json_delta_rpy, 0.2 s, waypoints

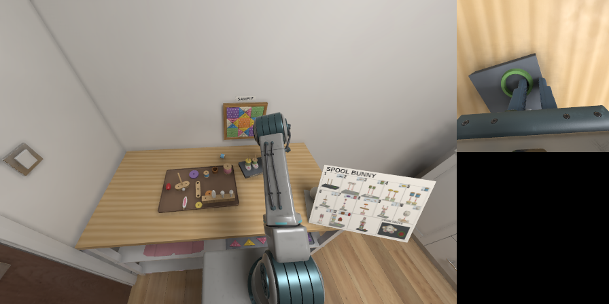R 641 -142 801, 1 -1 -100, -100 -4 -1, 20. Base. Camera 6 145 1562, 71 -5 -70, -7 -100 0

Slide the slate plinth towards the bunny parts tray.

{"arm": {"position": {"x": -10.2, "y": -0.9, "z": -1.2}, "rotation": {"roll": 0.1, "pitch": 1.0, "yaw": -0.9}, "grip": 0.16}}
